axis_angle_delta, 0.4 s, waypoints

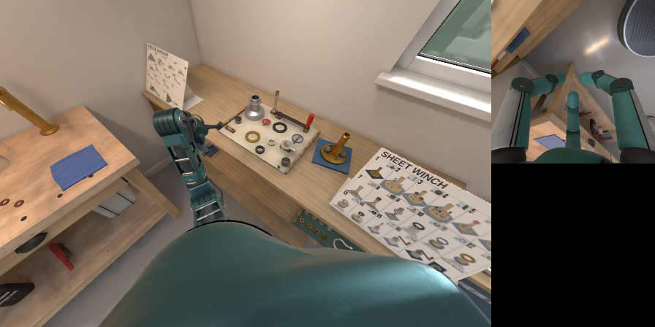R 547 12 202, 14 2 -99, -81 58 -10, 27, tips 0 -22 152, 19 11 152, -19 11 152. Base. Camera 97 -23 704, 53 -19 -83, -33 -94 0

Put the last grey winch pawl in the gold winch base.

position: -1.6 -6.6 -2.5; rotation: 0.03 -0.06 -1.00 17.6; gripper: 2.2; thumb: 0.0 0.3 0.0; index: -0.3 -0.2 0.0; middle: 0.3 -0.2 0.0
base: 0.0 0.0 0.0
